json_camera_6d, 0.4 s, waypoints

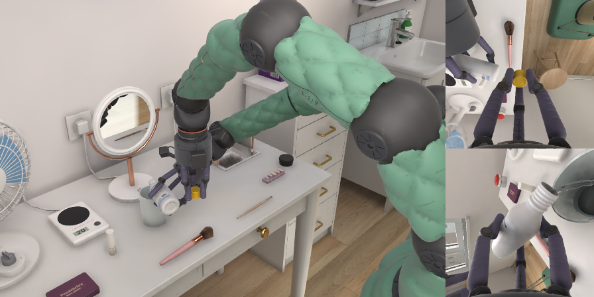R -158 137 1128, -64 71 -29, -32 10 94, 60. L -65 101 1036, 0 88 48, 96 13 -23, 26. Camera 787, 0 -87 -48
{"right": {"position": [-0.158, 0.137, 1.128], "rotation": [-0.698, -0.697, -0.162, -0.319, 0.101, 0.942], "gripper": 0.060}, "left": {"position": [-0.065, 0.101, 1.036], "rotation": [0.267, -0.461, 0.847, 0.964, 0.127, -0.235], "gripper": 0.026}}

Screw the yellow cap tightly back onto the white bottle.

{"right": {"position": [-0.162, 0.136, 1.136], "rotation": [-0.576, -0.699, -0.423, -0.383, -0.226, 0.896], "gripper": 0.054}, "left": {"position": [-0.065, 0.101, 1.036], "rotation": [0.267, -0.460, 0.847, 0.964, 0.127, -0.234], "gripper": 0.019}}
